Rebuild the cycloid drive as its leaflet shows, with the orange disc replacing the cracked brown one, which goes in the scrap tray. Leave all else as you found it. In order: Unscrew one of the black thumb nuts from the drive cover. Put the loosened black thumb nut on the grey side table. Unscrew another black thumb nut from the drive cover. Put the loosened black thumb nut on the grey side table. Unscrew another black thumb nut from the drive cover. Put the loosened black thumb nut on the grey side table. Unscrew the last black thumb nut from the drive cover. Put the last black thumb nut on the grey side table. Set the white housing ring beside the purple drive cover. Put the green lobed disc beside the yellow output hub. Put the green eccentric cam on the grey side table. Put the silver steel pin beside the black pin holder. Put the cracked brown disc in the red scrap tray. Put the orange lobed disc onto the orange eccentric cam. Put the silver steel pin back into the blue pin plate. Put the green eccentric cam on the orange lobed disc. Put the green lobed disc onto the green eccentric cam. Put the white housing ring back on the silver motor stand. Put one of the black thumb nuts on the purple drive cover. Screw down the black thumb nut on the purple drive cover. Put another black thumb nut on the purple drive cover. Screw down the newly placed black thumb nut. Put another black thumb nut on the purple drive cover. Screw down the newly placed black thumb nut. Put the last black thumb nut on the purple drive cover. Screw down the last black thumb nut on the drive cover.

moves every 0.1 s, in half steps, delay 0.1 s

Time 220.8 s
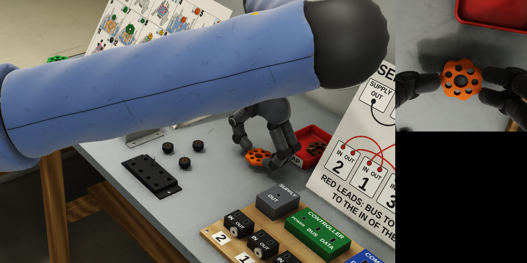C535 R545704526500600500570500428047t500464660i515533661m485533660e545583423

R460430517498502500500
R432430528498504500500
R409440539
R396452546500504500500e486468551
R389460549e483468558
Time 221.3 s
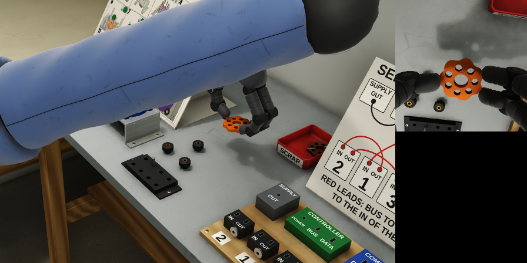C535 R529687534501600500568500427047t500464660i515533661m485533660e542574428

R387466549500502502500e478464564
R388470547500504502500e466446568
R385472549500504502500e463450572
R383476548500504502500e471470573
R385482549e475484576
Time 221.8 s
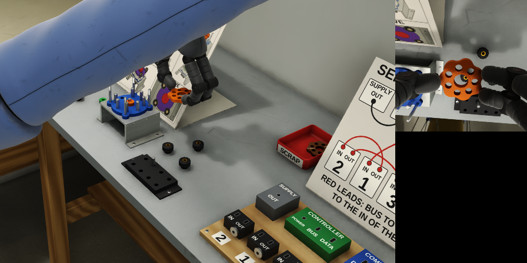C535 R498679546501600500565499424047t500464660i515533661m485533660e533560447

R387488549500502502500e474490579
R402502543500504502500e477500574
R428522532e489514559
R456536517e501526538
R481540506e512530520
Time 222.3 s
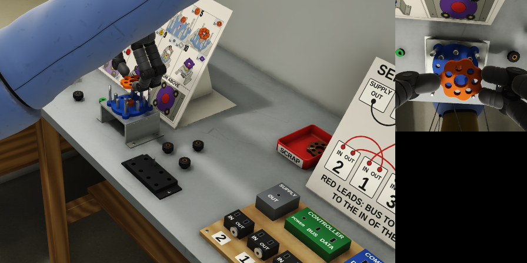C535 R474681557501600499563499422047t500464660i515533661m485533660e525557468

R496528502e511522507
R498512500
hold
hold
hold
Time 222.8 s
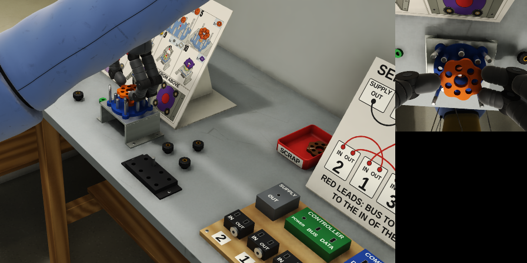C535 R473686557500600500563500422047t500464660i515533661m485533660e526561471

R498502500500502500500
R496506500
R496508500
R498508500
R498508500
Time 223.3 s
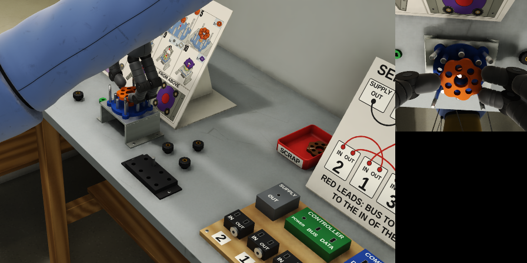C535 R473688557500600500562500422047t500464660i515533661m485533660e527562472

R496510500
R496510500
R498508500
R498508500
R498508500
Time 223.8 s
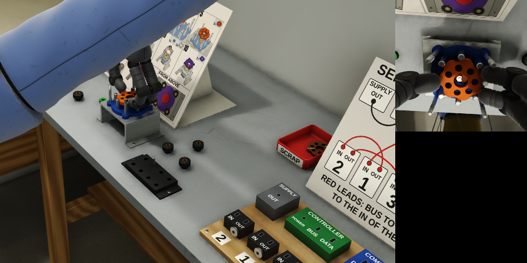C535 R473691557500600500562500422047t500464660i515533661m485533660e527564473

R498506500
R496504500
R496502500
R498502500
hold
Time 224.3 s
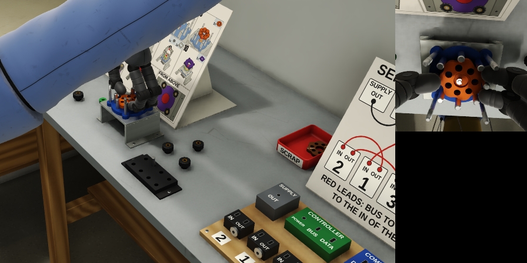C535 R473693557500600500562500422047t500464660i515533661m485533660e528565473

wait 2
Rt500502499i500499500m500499500
R496496502t500500501i500499500m500499500
R496494502t500498502i500502500m500502500
R498492500t500497504i500503502m500503503
R498488500t500498503i500504503m500504504
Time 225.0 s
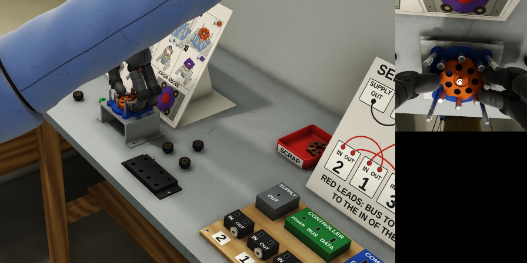C535 R473693557500600500562500422049t500463662i515534661m485534660e528565473

R498484500t500498502i500504505m500504505
R496476500t500499501
R496466500
R496454500e492474483
R498446500e490468481
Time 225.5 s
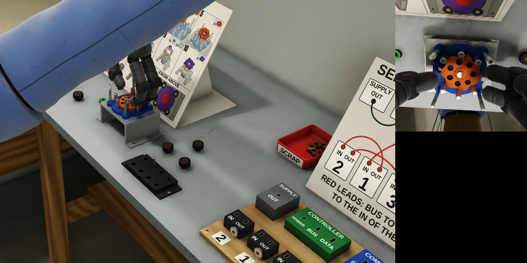C535 R473686557500600500562500422056t500460665i515539666m485539666e527563471

R498440502e490470479
R498444500e490474481
R498464500
hold
hold
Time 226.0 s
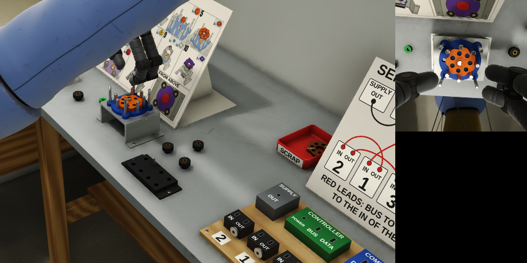C535 R473674557500600500562500422056t500460665i515539666m485539666e524555467

hold
hold
Rt500493505i500507505m500507505
Rt500476512i500523512m500523512
Rt500463513i500539513m500538513
Rt500461507i500536507m500536507
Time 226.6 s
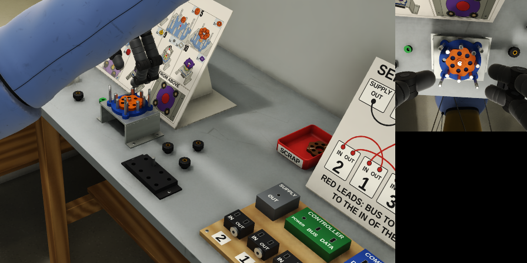C535 R473674557500600500562500422075t500451671i515548672m485548672e524554467

Rt500476501i500527500m500528500
Rt500485497i500514498
Rt500494498
Rt500496499
hold
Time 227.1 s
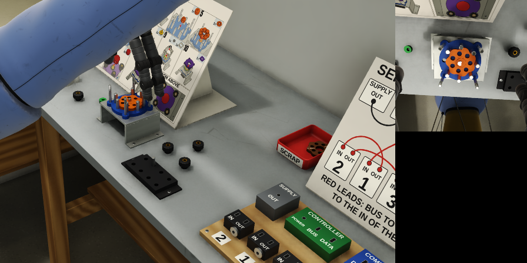C535 R473674557500600500562500422152t500409677i515590678m485590678e524554467

R496498500500506500500t500505500i500496500m500495500
R496498500500540500500t500512500i500488500m500488500
R498498500500574498500t500511500i500488500m500488500
R500496496498590498500t500510500i500489500m500489500e510514501
R504496486498596498500t500507500i500489500m500489500
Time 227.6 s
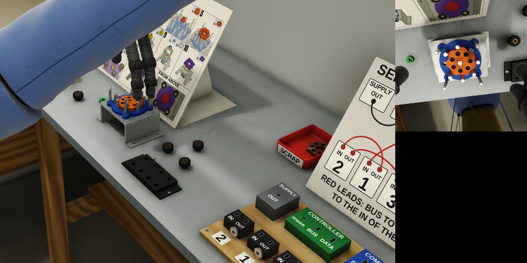C535 R473674557500600500537500407138t500419677i515580679m485579678e525556467

R509496475498598498500t500506500i500489500m500489500e519516480
R515500460498596500500t500505500i500489500m500489500e524520465
R518504450496596502500t500506500i500489500m500489500e528522453
R523508444496598502500t500507500i500489500m500489500
R523508444496600500500t500508500i500489500m500489500
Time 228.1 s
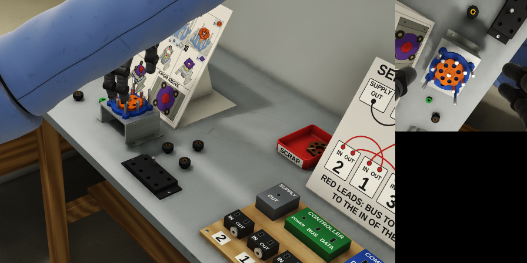C535 R477675549499600498449498414112t500429677i515563678m485563678e530560460

R521510446496602502500t500509500i500489500m500489500e531534441
R521514446498602502500t500509500i500489500m500488500e528532437
R521516446498600502500t500509500i500488500m500488500e528536433
R521516446498600502500t500509500i500488500m500488500e529540429
R520520448498602504500t500509500i500488500m500488500e527544427
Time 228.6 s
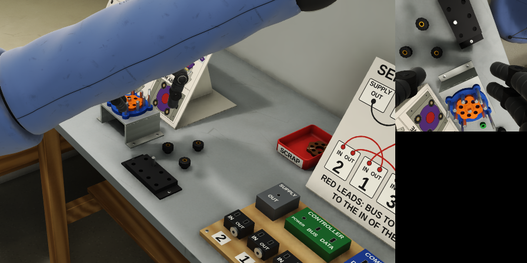C535 R483679534496600498400496493081t500442677i515546678m485545678e538569443

R520526450498602504500t500510500i500488500m500488500e525546426
R520530454500600502500t500511500i500487500m500487500e515530429
R515534460500596502500t500512499i500487499m500487499e506510436
R510536467500594502500t500513499i500487499m500487499e506516448
R505536478500584502500t500513500i500493500m500495500e513532461
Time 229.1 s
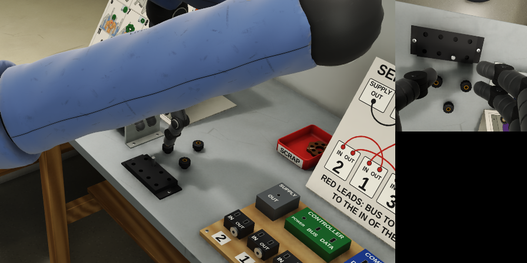C535 R489687521493600503437493577047t500458677i515527678m485527678e543577425

R501536490502570502500t500512500i500495500m500496500e513538475
R500522496502544500500t500512500i500496500m500496500e508524487
R498506498500516500500t500509500i500499500m500499500
R496498500t500503499i500496499m500497499
Rt500502500i500499500m500499500
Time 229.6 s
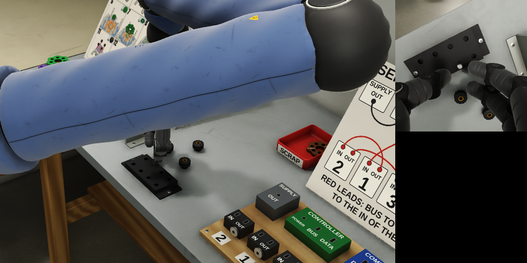C535 R491694518494600507485493599019t500477677i515518678m485518678e545582420

Rt500502500
R498508500t500505499i500498500m500498500
R498520500t500501500i500500501m500499500
R498524502t500501500i500499500
R496520502t500503499i500497499m500498499
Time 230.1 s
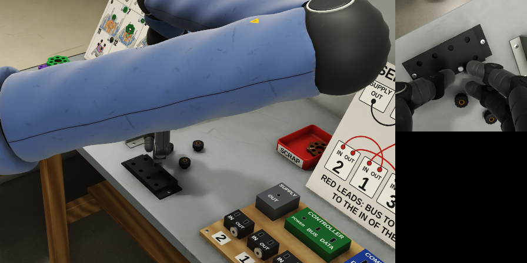C535 R490697518494600506484493598014t500480676i515517678m485516678e545584421

R496514500t500500501i500500499m500501500
R496510500t500502499i500498499m500498499
Rt500500501i500502501m500501501
R498500502
Rt500501501i500499501m500500501
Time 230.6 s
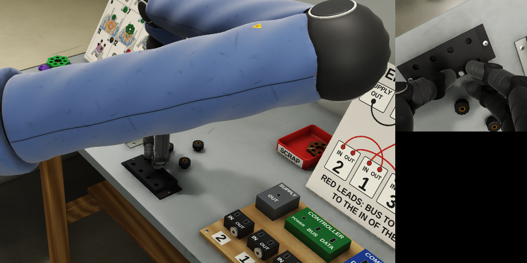C535 R490701518494600507484493598012t500482677i515516678m485516678e546586422

Rt500505500i500495500m500496500
Rt500506500m500495500
Rt500506500i500494500m500495500
Rt500505500i500495500m500495500
Rt500501500i500499500m500495500
Rt500502499i500498499m500499500
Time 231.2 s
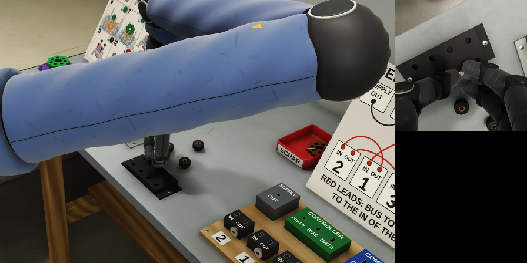C535 R490701518494600507484493598001t500488677i515511679m485511678e546586422

Rt500505498i500495498m500499499
Rt500506497m500499498
Rt500506498i500494498m500498499
hold
hold
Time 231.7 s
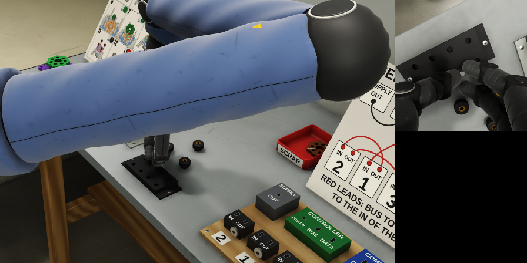C535 R490701518494600507484493598000t500490676i515511679m485508677e546586422

Ri500493497
hold
R498494500
R498490500
R496486500
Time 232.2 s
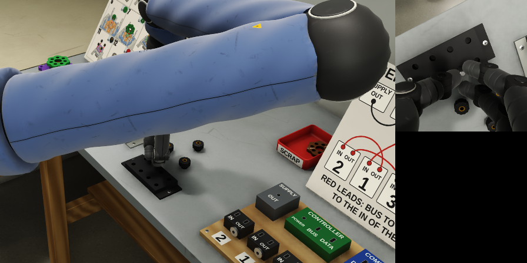C535 R490701518494600507484493598000t500490677i515511679m485507677e546586422

R496482500e497492490
R498476500e495486489
R498472500
R498480500
R496490500
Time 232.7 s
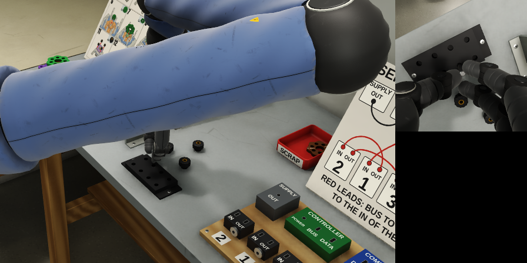C535 R490696518494600507484492598000t500490677i515511679m485507677e545583421

hold
hold
R498490502500492500500
R498480502502482500500
R495468505502478500500
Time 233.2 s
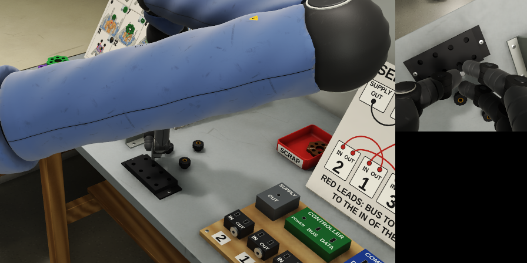C535 R490694518494600507482492598000t500490677i515511679m485507677e545582420

R492460513502478500500
R484448528500478500500e488468517
R476438547500478500500e486458535
R465434572502478500500e480456564
R459436592502478500500e478456584
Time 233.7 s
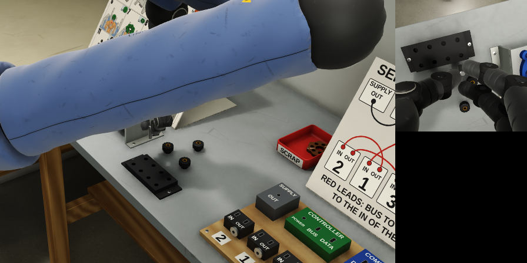C535 R488683524492599507462491592000t500490677i515511679m485507677e542575424

R453448603502478500500e476462598
R449460609502478502500e473472606
R446474612502480502500e471480609
R451490607502480500500e471492607
R462522582502482500500e483512587
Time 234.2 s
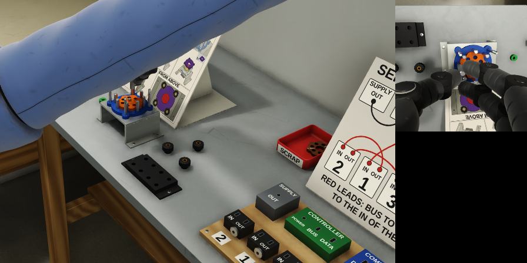C535 R475670552490599506444490582000t500490677i515511679m485507677e534564453

R475550553504488500500e499532558
R487558523504494500500e508538531
R496550503
R498536496
R498524498
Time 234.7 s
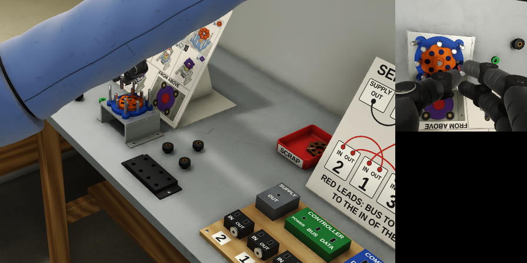C535 R469682565489599505436489576000t500490677i515511679m485507677e532569469

R498512500
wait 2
R498498500
hold
R498500500
R498500498
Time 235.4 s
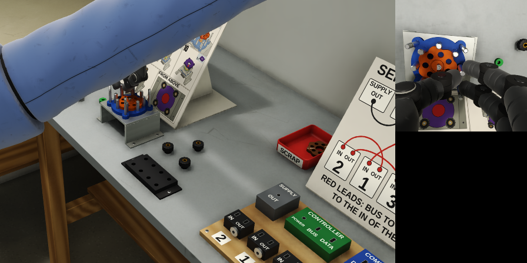C535 R469685565489599506436488576000t500490677i515511679m485507677e533572469

R498502498t500503499i500494498
R498504500i500495498
R498506500
R498506500
R498504500
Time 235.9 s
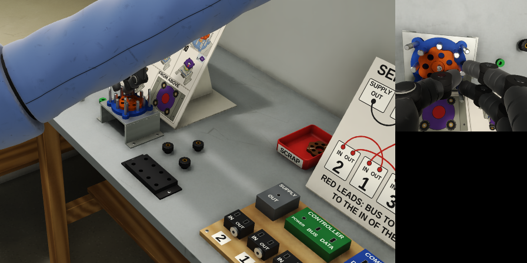C535 R469687565489599506436488576000t500489677i515511679m485508677e533573469

hold
hold
hold
R498500500
R498502500t500502499i500496499
R498502500t500501500i500499500m500499500
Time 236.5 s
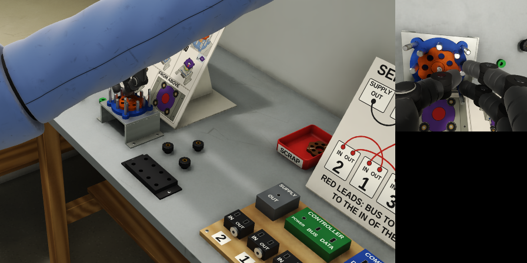C535 R469688565489599506436488576000t500489677i515511679m485508677e533573469

Rt500499500i500501500m500501500
Rt500497500i500502500m500502500
Rt500496500i500503499m500504500
Rt500494500i500504499m500505500
Rt500491500i500505499m500507500
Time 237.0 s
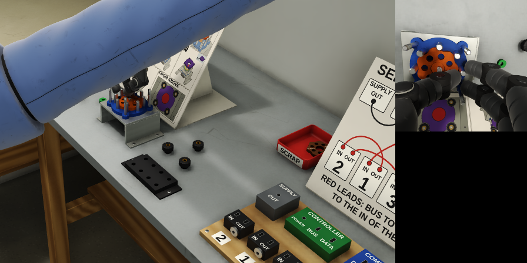C535 R469688565489599506436488576002t500488676i515514679m485511677e533573470

Rt500491501i500502500
Rt500492501m500503501
hold
hold
R498498500t500496502
R498494500
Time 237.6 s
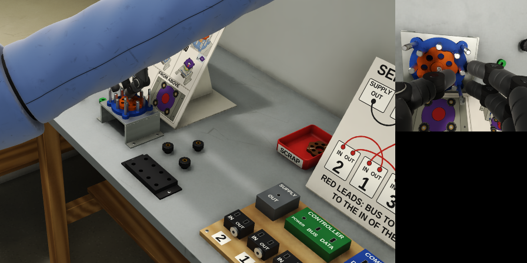C535 R469688565489599506436488576013t500481675i515517678m485517678e533573470

R498486500
R498480500
R496472500t500500501
R496464500500496500500t500505500i500497500m500497500e493478491
R496458502500482498500t500505498i500497499m500497499
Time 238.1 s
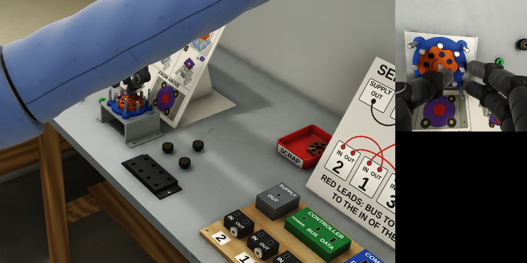C535 R470684564489599506436488576016t500478678i515517678m485517678e533571468

R496456502500462498500t500505499i500498500m500498500
R493466505500438498500i500499500
R493478507498418496500e473466523
R489486511501408494500e464460532
R484488512500404496500e464462534
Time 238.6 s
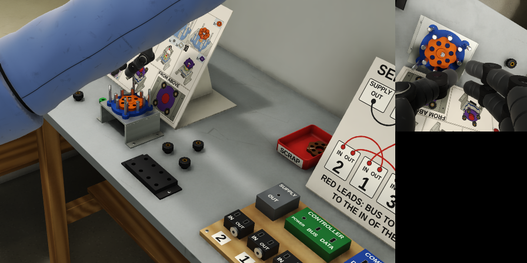C535 R469675565489599501409489540008t500484677i515514678m485514678e528562470

R482492514502404496500e463466536
R484494518502404496500e461468536
R481496520504404497500e459468535
R477502519504402498500e459470535
R475504521504400498500e461474536
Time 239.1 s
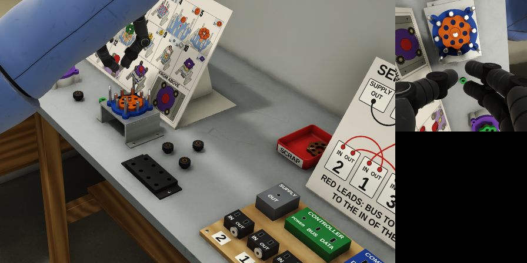C535 R465674569494600495412492453007t500484677i515514678m485514678e516552479

R477508523504398498500e462478534
R477510525506398501500e464480532
R477512523504400500500e466482530
R477516521504400502500e468486528
R477520519504400502500e469488526
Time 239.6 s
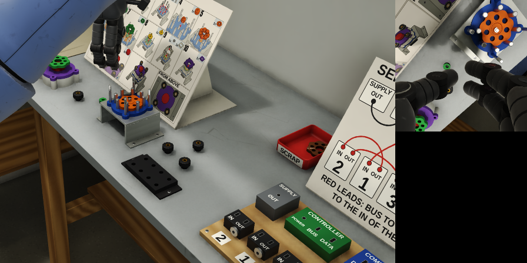C535 R460676576498600495489495401007t500484677i515514678m485514678e505545489

R480522518504400502500e471490527
R484526516504400502500e473492527
R484530514502398504500e473494527
R487532510500398504500e470496529
R489534509500400504500e470496529
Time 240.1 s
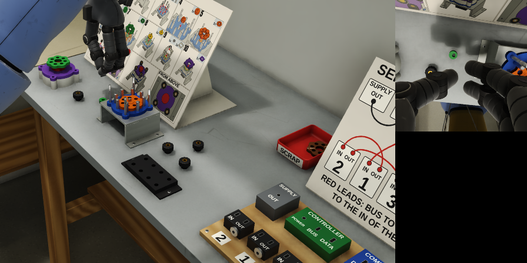C535 R455684581499600495575498434007t500484677i515514678m485514678e496541497

R493540507502420504500e479504528
R496548502502448502500e493518527
R498548500500474500500
R498538500
R498524500
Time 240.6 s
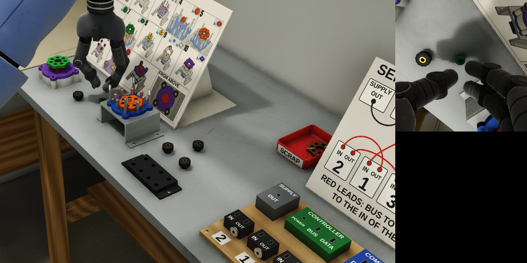C535 R454696582500600494600500491007t500484677i515514678m485514678e490543504

R498508500502500500500
hold
hold
R494512499
R494528499500502500500
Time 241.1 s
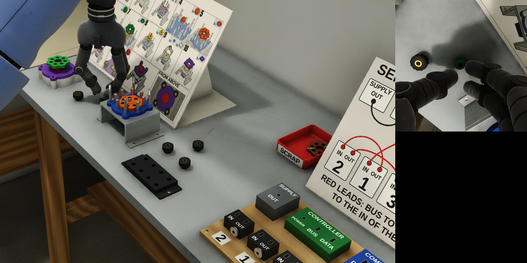C535 R454699582499600495600500491007t500484677i515514678m485514678e491545505

R494528499
R496518500
R496506500
R498500500
R498498500t500504500i500496500m500495500
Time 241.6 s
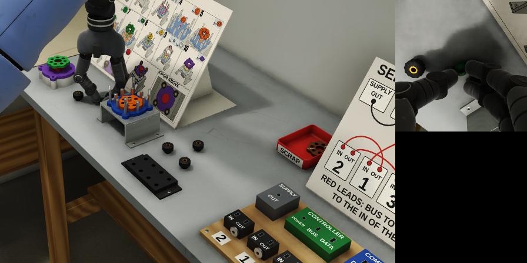C535 R453705582499600495600500490007t500484677i515514678m485514678e492549508

Rt500505500i500495500
Rt500501500i500499500m500494500
Rt500502499i500498499m500499499
Rt500505497i500495498m500498498
hold
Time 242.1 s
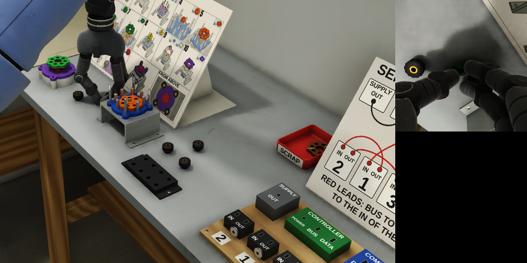C535 R453705582499600495600500490002t500487677i515513678m485509678e492549508

Rt500505498m500498499
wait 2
Ri500496499m500499500
Rt500503499i500496498m500498500
Rt500504498i500496498
Rt500505498i500495498m500498499
Rm500498499
hold
Rt500505498
R498496500
hold
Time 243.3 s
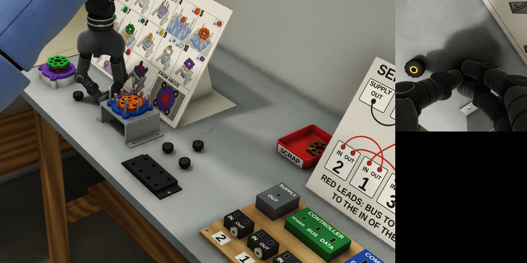C535 R453705582499600495600500490000t500491675i515510677m485505676e492549508

R498494500
R496492500
R496490500
R498492500
hold
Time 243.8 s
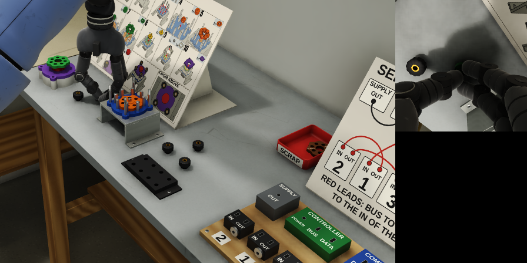C535 R453704582499600495600500490000t500491675i515510678m485505676e492548507

hold
hold
R496490500
R496480500
R498470500
R498462500e489478489
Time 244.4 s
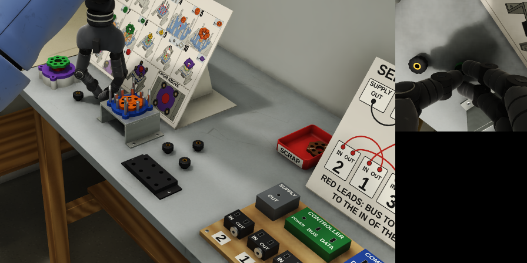C535 R453702582499600495600500490000t500491675i515510678m485505676e492547506

R498446500498502498500
R498428500
R498408498
R503390494
R503382492e477442443
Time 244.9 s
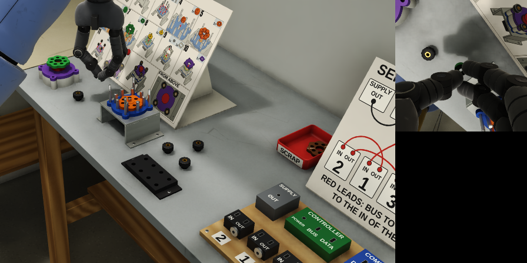C535 R454685581500600495599499490000t500491675i515510678m485505676e488536499

R503382490500502500500e473442442
R505382489
R510382485
R513384479498500498500
R518386472
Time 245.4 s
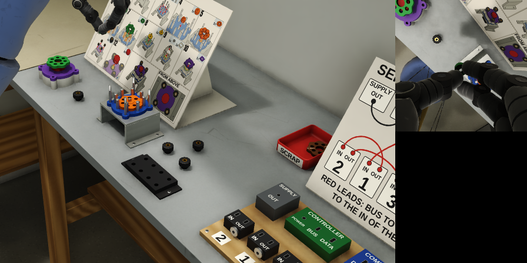C535 R456653578500600496599499489000t500491675i515510678m485505676e482520481

R523392462498502500500
R532410452e496472433
R541466441e533500444
R546526435496500498500e555520458
R539576448496502498500e558534485
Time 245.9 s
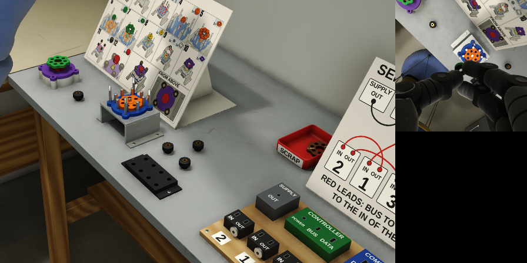C535 R464629567501600496599499487000t500491675i515510678m485505676e482512461

R522600466e553540508
R511612479e551544526
R506614487e548548534
R503614490500502498500e546552540
R501610492e541554543
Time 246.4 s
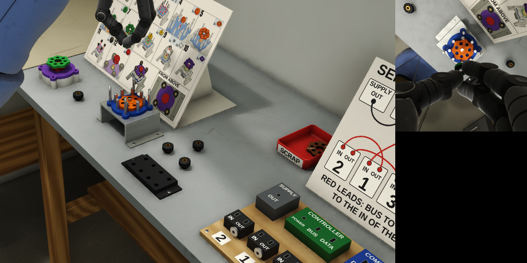C535 R471656558501600494599498487000t500491675i515510678m485505676e496522464

R500594496e535548541
R498576498e528542536
R496554500
R496538500
R498518500
